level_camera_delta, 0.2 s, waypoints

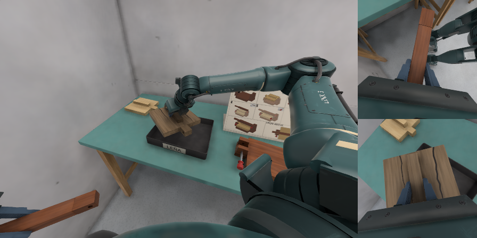R -23 317 473, -28 81 51, 87 -1 50, 30. L -368 378 79, 52 83 21, 38 0 -92, 34. Base. Head -31 37. Camera 493, 0 60 80, 100 0 0

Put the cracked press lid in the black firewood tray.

R520520520499464500489 L501498500500500500489 B500500500 E500500
